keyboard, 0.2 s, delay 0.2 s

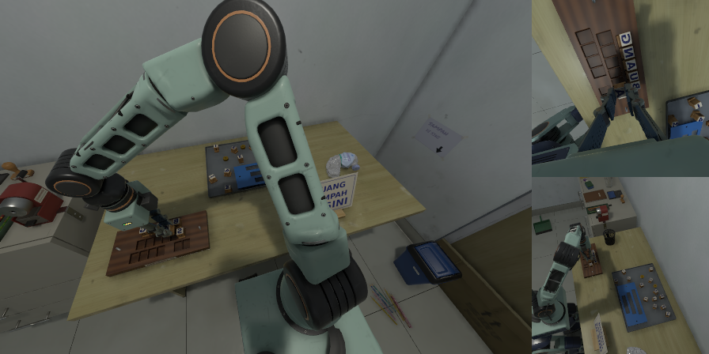R -309 512 238, 7 99 10, -28 -7 96, 21. Base. Camera 603, 0 76 65, 100 0 0

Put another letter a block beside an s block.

> d1 f10 x21
